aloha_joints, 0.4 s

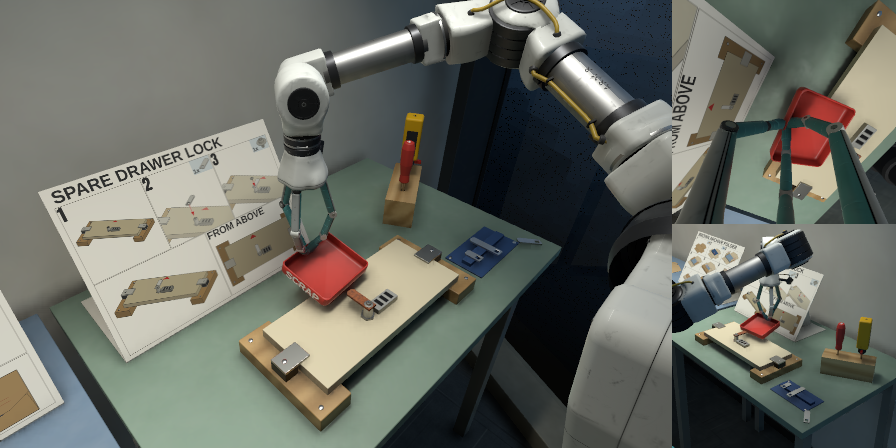R joints 123 22 -120 86 -64 74 54, 571 -22 103, -1 0 -100, -100 0 1, 0, tips 0 -3 197, 5 5 199, -2 5 199. Torso joints 249. Base. Camera 83 406 625, 56 -59 -58, -71 -71 3
[2.154, 0.382, -2.096, 1.505, -1.113, 1.290, 0.946, 0.00, 0.000, -0.003, 0.197, 0.005, 0.005, 0.199, -0.002, 0.005, 0.199, 0.249, 0.000, 0.000, 0.000]

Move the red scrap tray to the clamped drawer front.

[2.114, 0.378, -2.112, 1.514, -1.147, 1.247, 0.960, 0.47, 0.000, 0.037, 0.174, -0.046, -0.026, 0.160, 0.046, -0.026, 0.161, 0.250, 0.000, 0.000, 0.000]
